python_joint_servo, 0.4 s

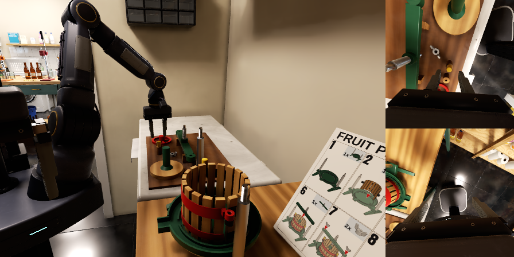R joints -35 35 5 74 -18 85 44, 444 26 279, 0 0 -100, 0 -100 0, 110. L joints 6 -23 -85 114 -28 50 -100, -27 531 104, 1 0 -100, -36 -93 0, 42. Torso joints 533. Base. Camera 731 68 436, -71 62 -33, 65 76 1
right.servo_j([-0.613, 0.618, 0.095, 1.284, -0.322, 1.480, 0.765])
right.gripper.move(0.110)
left.servo_j([0.097, -0.409, -1.490, 1.996, -0.497, 0.868, -1.751])
left.gripper.move(0.042)
torso.move(0.533)
base.move(0.000, 0.000, 0.000)

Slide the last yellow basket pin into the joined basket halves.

left.servo_j([0.062, -0.408, -1.527, 2.005, -0.508, 0.843, -1.739])
